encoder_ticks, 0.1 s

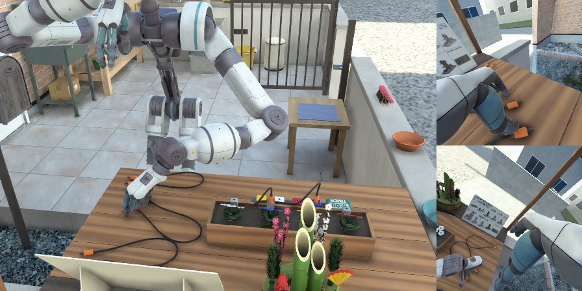R joints 120 21 -63 112 70 -114 81, 597 69 566, 1 0 -100, 100 0 1, 119, tips 21 -14 152, 30 130 154, 6 130 155. L joints 51 44 -49 110 50 -55 30, 637 76 21, -13 -28 -95, -90 43 -1, 45, tips 20 -13 152, 21 -103 153, 8 -54 93. Torso joints 498. Camera 1709 598 926, -85 -17 -50, -19 98 -2
3412,2283,1333,3323,2845,754,2966,119,21,-14,152,30,130,154,6,130,155,2630,2543,1488,3297,2616,1425,2386,45,20,-13,152,21,-103,153,8,-54,93,498

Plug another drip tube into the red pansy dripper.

3412,2283,1333,3323,2845,754,2966,119,21,-14,152,30,130,154,6,130,155,2620,2554,1491,3312,2614,1425,2391,45,19,-13,152,21,-103,153,8,-54,93,498
